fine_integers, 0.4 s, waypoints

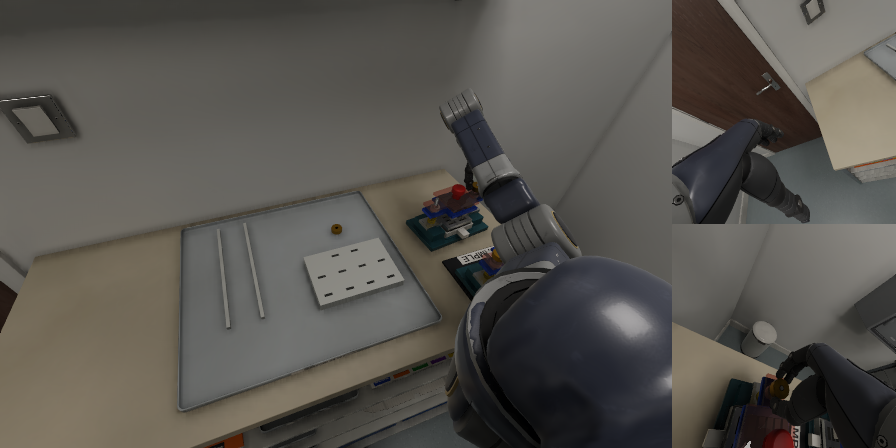R 419 -704 126, -1 0 -100, -44 -90 1, 26, tips 16 26 124, 24 67 125, 7 67 125, -10 43 56, -22 42 51. L 368 451 346, 0 0 -100, -100 0 0, 96, tips 15 12 123, 21 -106 124, 4 -106 125, -13 -107 122, -28 -104 102. Base. Head -34 44. Camera 102 -46 601, 59 -41 -70, -57 -83 0
41886,-70411,12636,30557,-7035,-68,2607,1550,2623,12444,2401,6715,12510,653,6746,12537,-1045,4259,5578,-2194,4185,5096,36809,45082,34602,22195,-22199,-24,9600,1506,1205,12307,2108,-10569,12422,400,-10622,12529,-1251,-10689,12155,-2811,-10438,10221,0,0,0,-6005,7678

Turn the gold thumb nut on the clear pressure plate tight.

41797,-70397,12630,30879,5814,-48,2929,1548,2430,12444,2405,6860,12527,667,6942,12542,-1065,4250,5595,-2152,4181,5093,36734,45066,34655,22198,-22206,-8,9600,1506,1205,12307,2108,-10569,12422,400,-10622,12529,-1251,-10689,12155,-2811,-10438,10221,-5,-7,3,-6003,7677
